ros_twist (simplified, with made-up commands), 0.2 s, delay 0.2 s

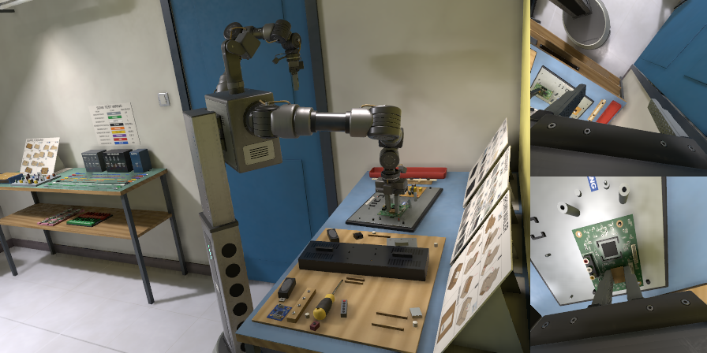R 497 -325 55, 2 2 -100, 57 -82 0, 20. L 431 289 510, 0 0 -100, 44 90 0, 110. Base. Camera -419 -1638 738, 29 91 -30, 93 -35 -15

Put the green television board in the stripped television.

right_twist: {linear: {x: 0.001, y: -0.001, z: -0.020}, angular: {x: 0.00, y: 0.00, z: 0.00}}
right_gripper: {position: 0.009}
left_twist: {linear: {x: 0.000, y: 0.000, z: 0.000}, angular: {x: 0.00, y: 0.00, z: 0.00}}
left_gripper: {position: 0.110}
cmd_vel: {linear: {x: 0.000, y: 0.000}, angular: {z: 0.00}}
